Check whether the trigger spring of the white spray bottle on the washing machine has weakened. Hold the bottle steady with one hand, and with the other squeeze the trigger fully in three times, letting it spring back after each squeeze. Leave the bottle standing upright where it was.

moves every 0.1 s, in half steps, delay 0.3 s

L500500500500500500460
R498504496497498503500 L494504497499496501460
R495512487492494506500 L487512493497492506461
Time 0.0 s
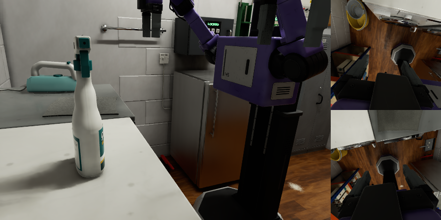C518 R487498458500600500464500593094e519459534 L554499354500600500464500593094e580448434

R492522476488488510500 L474522490493484513500
R489532468481482515500 L463532485491480519500
R487540458477478519500 L448540482487474523500e498502509
R485546451473476521500 L438548479484472526500e500500508
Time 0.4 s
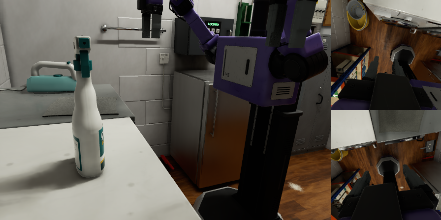C518 R487499457498600497462502593094e518459535 L553501354498600499462500592041e579448434

R486548447468474523500 L430550479481470529500e507498510
R485548445468472523500 L421552479479470532500e507498510
R485548445467472524500 L413550483476474532500e510496509
R485550445467470524500 L405548486472476534500e512496508
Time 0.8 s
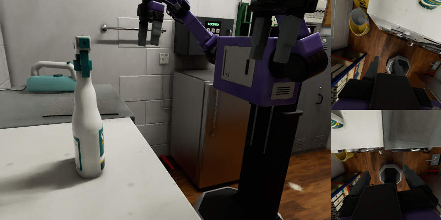C518 R484506450488598484450508586094e514463538 L545507351486599491449501586041e578449435

R486548444467470524500 L398544490470482535500e510496507
R488548445467472524500 L392540496469486537500e502500507
R488548445467472524500 L388532503468492535500e501500501
R488548445467472524500 L384526511468496535500
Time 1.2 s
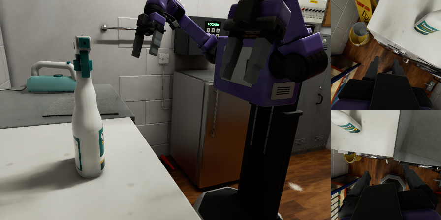C518 R482514440480591464435515575094e509468542 L530516348471592474436501577041e579448437

R488548445467472524500 L382518516469502537500
R488548445469472525500 L381512524468508538500
R489548447469472525500 L385506528469514537500
R489548447469472525500 L391500533470520535500
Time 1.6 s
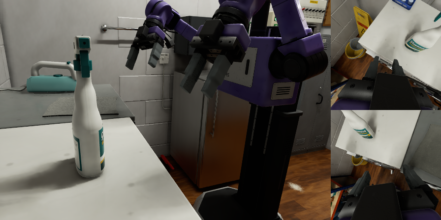C518 R480521432476581447424518562094e504475545 L514521348458581459432502573041e579448437

R489546447467470524500 L397490538475524534500
R489546447467470524500 L400484541476526535500
R491546448467472524500 L408478541480528533500
R491548451469472525500 L418476539484528532500e528542357
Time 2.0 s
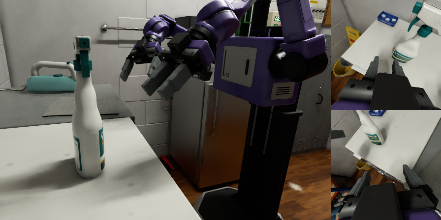C518 R478530422475564427411515544094e500484545 L493524352438560450438501578041e582447427

R492544452470474524500 L435478533487526526500
R492540458473476521500 L450482525490520523500
R496534463475480518500 L468486517494514516500
R496526472481484515500
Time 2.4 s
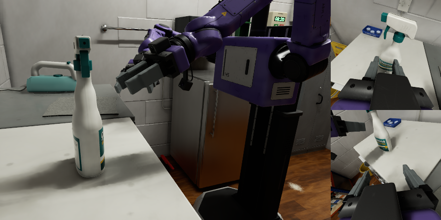C518 R476537413481546414404509526094e496495544 L478521359422543455450501587041e588449402

R496518483488488510500
R497508492 L497498503499502501500
hold
L500500500
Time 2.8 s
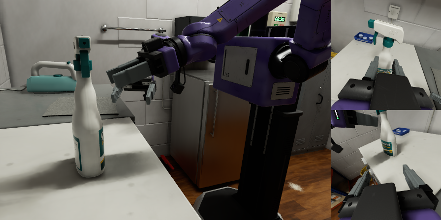C518 R475543407487533406401501514094e494506540 L473519362415535459457500590041e589454392

hold
hold
L488488492
L474478481500502500500
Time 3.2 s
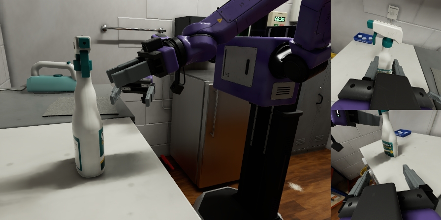C518 R475544407489531406401500512094e494506539 L473519362415534460457500590041e589455391

L449482470
L432498462500504500500
L425512464
L429520468
L444520473
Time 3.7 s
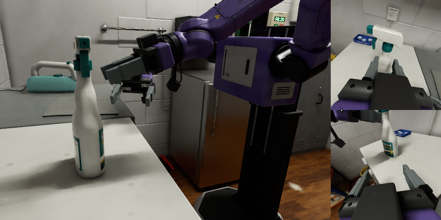C518 R475543407489531406401500512094e494506539 L469517359415534460458500591041e587455392

L460516482
L477510490
hold
hold
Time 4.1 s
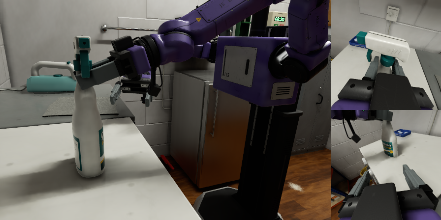C518 R475544407489531406401500512094e494506539 L458519354414534461459500591041e577461390

L500500500500500500460
hold
hold
hold
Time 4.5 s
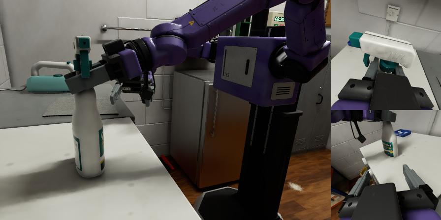C518 R475543407489531406401500512094e494506539 L454521352414534461459500591041e574464390

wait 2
L499492499
L500482500
L503476511500506500500
L508472527499512501500
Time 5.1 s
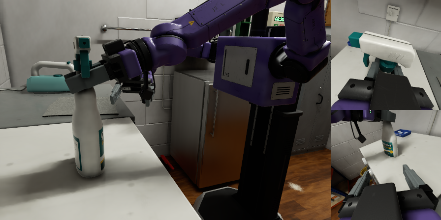C518 R475543407489531406401500512094e494506539 L454521352414534461459500591035e574464390

L518474552499522501500
L524476571499528501500
L528484588501536501500
L531488599501540501500
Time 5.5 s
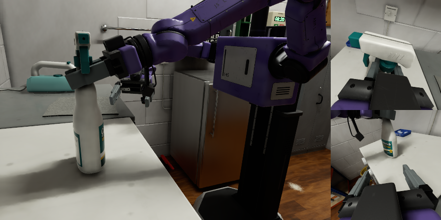C518 R475544406489532406401500512094e494506539 L454519353414535464461500592035e576463390

L534492607501544501500
L536494609499544501500
L534498602499542501500
R501496499 L531502591499538501500
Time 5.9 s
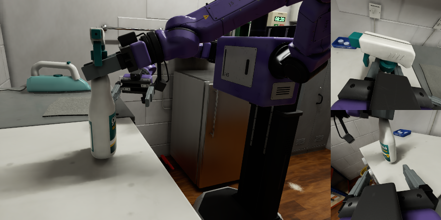C518 R475544407489531406401500512094e494506539 L459517368408535483481500598035e585463383

R499488483 L524508568500530500500
R497478465 L518510549500522500500
R493486437 L511514526
R492500414 L508514512
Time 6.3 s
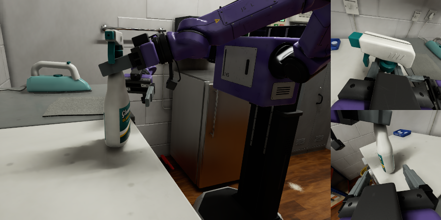C518 R475543406489531406401500512094e494506539 L464517384406534504504500600035e593467376

R490514407 L504512504
R491518413
R493516431
R494514451
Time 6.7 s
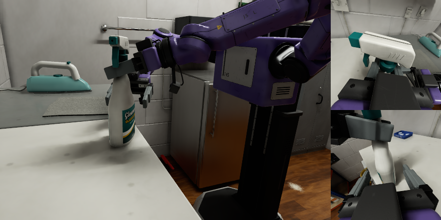C518 R474542396489531406401500512094e496500528 L466520388407534511511500599035e595471372

R494508471
hold
R498500496
R501498499499500501461
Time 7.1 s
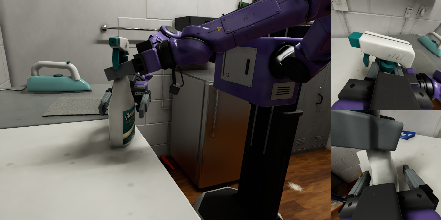C518 R472545384489532406401500512094e502498512 L466521388407534511512500599035e595471372

hold
hold
hold
hold
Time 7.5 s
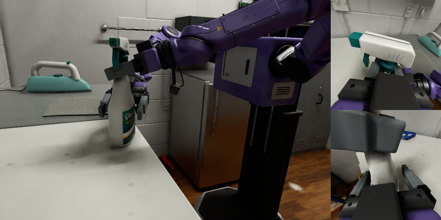C518 R472545383489531406401500512089e503499510 L466521389407534511512500599035e595471372

R499500501500502500495
hold
hold
hold
hold
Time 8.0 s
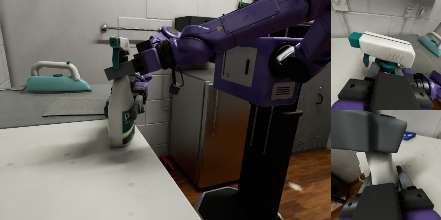C518 R472545383489531406401500512060e503499510 L466521389407534511512500599035e595471372

L501496501500500500500
hold
hold
hold
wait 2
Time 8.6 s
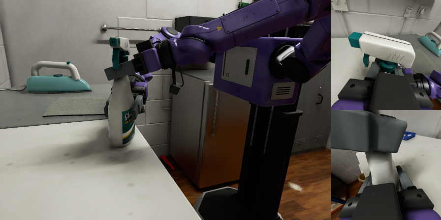C518 R472545383488531406401500512060e503500510 L466521389407534511512500599035e595471371

hold
hold
L501500501500500500510
L501500501500500500506
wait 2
L504500498
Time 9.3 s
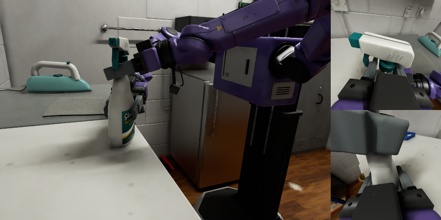C518 R472545383488531406401500512060e503500510 L466520389407534511512501599043e595471372

L518494498
L537488496
L552482493
R500500500 L556478489
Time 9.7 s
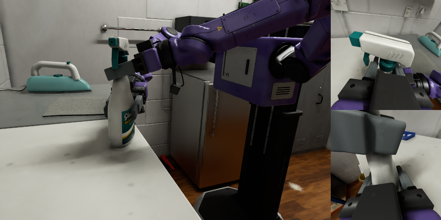C518 R472545383488531406401500512060e503500510 L466521389407534511512500599041e595471371

L547474478
L533472470501500499539
L517480475
hold
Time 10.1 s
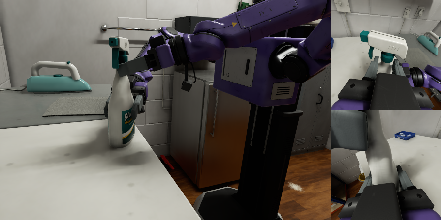C518 R472545383488531406401500512060e503500510 L474517387407534511512501599041e602470371

hold
L499498499
hold
L500498500
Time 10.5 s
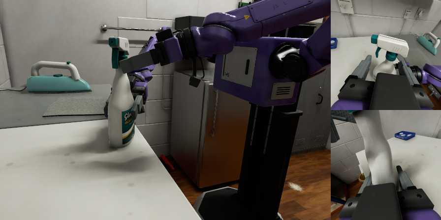C518 R472545383488531406401500512060e503500510 L477514384407535511512500599080e608469372

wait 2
L485506502
L466512504
L449518505
L442520507
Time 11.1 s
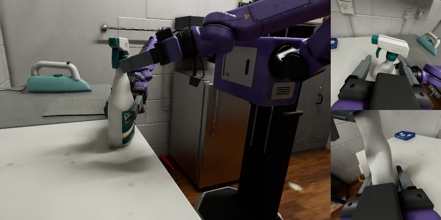C518 R472545383488531406401500512060e503500510 L477514384407535511512500599080e608468372

L449518508
L462514506500498503500
L478508504
hold
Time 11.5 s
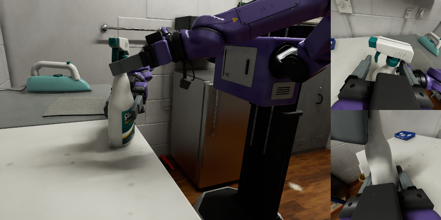C518 R472545383488531406401500512060e503500510 L470517384407535511512500599080e601470371

L497502500500500500500
hold
hold
hold
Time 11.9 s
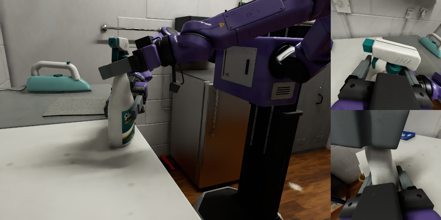C518 R472545383488531406401500512060e503500510 L465518385407534511511500599080e595472371

L500498500500500500460
hold
hold
hold
L497500494
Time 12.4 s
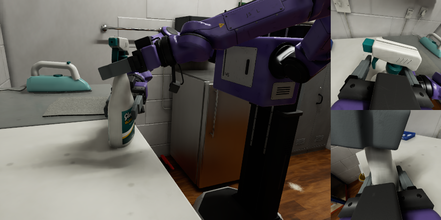C518 R472545383488531406401500512060e503500510 L465519385407534511512500599069e595472371

hold
hold
L500500500500500500500
hold
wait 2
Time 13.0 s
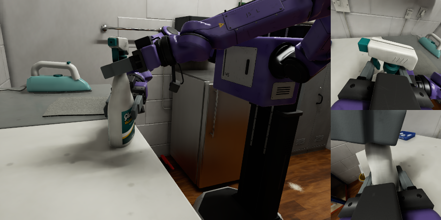C518 R472545383488531406401500512060e503500510 L465518386407534512512499599055e595472371

hold
L500500500500500500500
hold
hold
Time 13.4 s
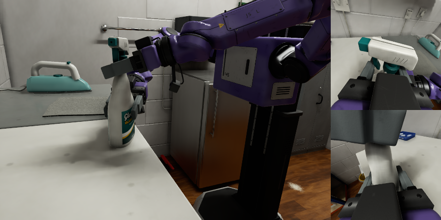C518 R472545383488530405401500512060e503500510 L465519386407534512512498599055e595472371

hold
hold
L500500500500500500500
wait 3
L500500500497500500529
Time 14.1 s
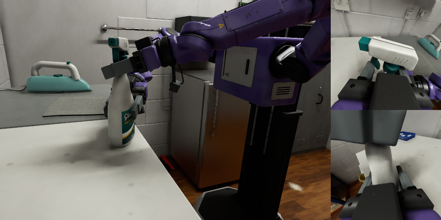C518 R472545383488530405401500512060e502501510 L465519386407534512512497599054e595472371

hold
L500500503
hold
hold
hold
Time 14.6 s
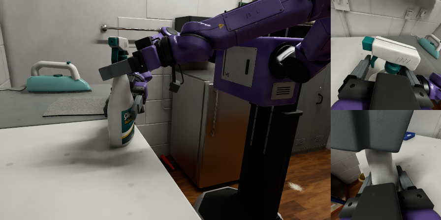C518 R472545383488531406401500513060e503500510 L465519386407534512512497599083e595472371

L500500500500500500460
L500500500500500500460
L501500501500500500471
L500498497500500500500
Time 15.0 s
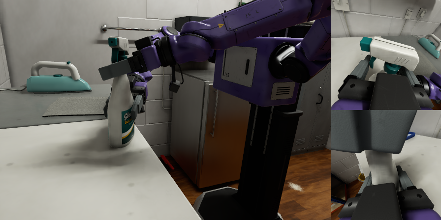C518 R472545383488531406401500513060e503499510 L465519386407534512512497599083e595472371

R499500501500500500500
hold
hold
hold
L500498497499500501529
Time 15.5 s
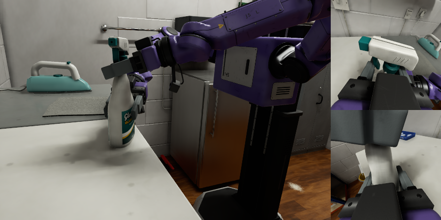C518 R472545383488531406401500512060e503500510 L465519387407534512512496599054e595472371

hold
R500500500
hold
hold
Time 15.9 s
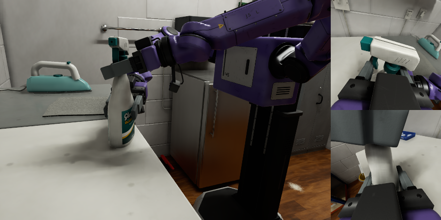C518 R472545383488531406401500512060e503500510 L465518386407534512511496599074e595472371

L501500501
hold
hold
hold
L500500500500500500460
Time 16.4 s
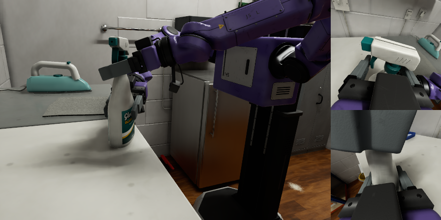C518 R472545383488531406401500512060e503499510 L465519386407534512512497599083e595472371

L500500500500500500460
L500500500500500500466
L500498497
hold
hold
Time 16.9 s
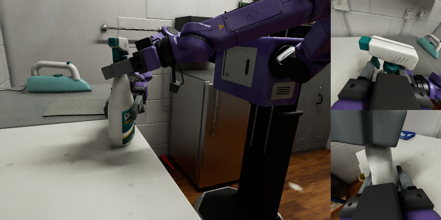C518 R472545383488531406401500512060e503499510 L465519387407534513512497599054e595473370

L500500500500500500500
hold
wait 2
L500500500500500500500
hold
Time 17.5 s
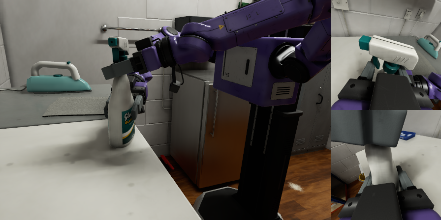C518 R472545383488531406401500512060e503500510 L466519387407534513512496599053e595473370

hold
hold
L500500500497500500530
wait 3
L501500501500500500500
